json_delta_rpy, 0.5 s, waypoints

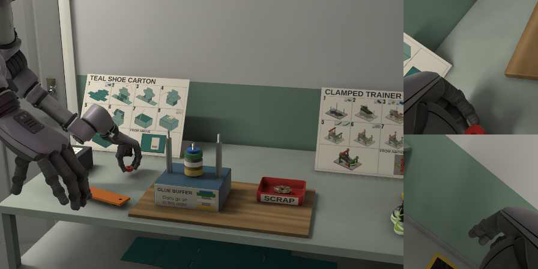R 487 -386 390, 0 0 -100, 100 0 0, 96, tips 15 -12 123, 26 105 124, 5 106 125, -16 106 122, -40 102 103. L 241 546 31, 0 0 -100, -58 -82 0, 23, tips 15 -26 124, 22 -66 125, 5 -63 126, -11 -40 62, -27 -38 57. Base. Camera 918 -1102 763, -23 91 -33, 97 25 0

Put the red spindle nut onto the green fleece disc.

{"left": {"position": {"x": 56.4, "y": -29.6, "z": 96.2}, "rotation": {"roll": 0.1, "pitch": -0.1, "yaw": -1.0}, "grip": 0.08, "thumb": {"thumb_x": 0.0, "thumb_y": -12.0, "thumb_z": -2.7}, "index": {"index_x": -0.1, "index_y": 3.6, "index_z": -1.2}, "middle": {"middle_x": 0.0, "middle_y": 9.5, "middle_z": -3.8}, "ring": {"ring_x": -0.1, "ring_y": -1.0, "ring_z": -4.8}, "little": {"little_x": 0.0, "little_y": -1.0, "little_z": -3.4}}}
